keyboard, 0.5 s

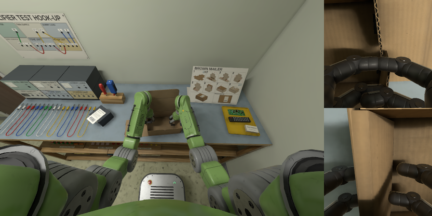R 118 756 402, -1 100 0, -99 -1 -10, 33, tips 18 -18 129, 18 30 136, -18 20 129, -18 -18 130. L -104 713 397, 0 100 1, -100 0 -2, 0, tips 19 4 130, 18 -5 131, -18 2 128, -18 -11 113. Base. Camera 778, 0 81 58, 100 0 0

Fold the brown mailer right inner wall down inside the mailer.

R> d1 f1 w1 x12 thumb 0 -3 3 index 0 9 5 middle 0 4 3 ring 0 -4 4 L> d1 B 0 0 -0.1
